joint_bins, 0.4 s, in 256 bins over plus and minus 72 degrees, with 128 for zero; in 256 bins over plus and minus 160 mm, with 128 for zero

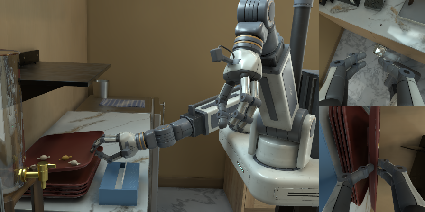R joints -35 79 29 -79 -35 84, 646 80 120, 96 -1 -27, 27 5 96, 0, tips 0 -3 141, 12 10 146, -12 10 146. L joints 51 136 12 -4 -109 58, 301 499 364, 24 39 -89, 39 -88 -28, 26, tips 0 23 146, 12 -21 146, -12 -20 147. Torso joints 625. Camera 463 1112 537, -3 -97 -23, -100 2 4

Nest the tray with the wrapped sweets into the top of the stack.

129 132 134 154 125 104 0 128 128 128 128 128 128 128 128 128 128 128 128 128 128 128 53 128 128 128 128 128 128 128 128 128 128
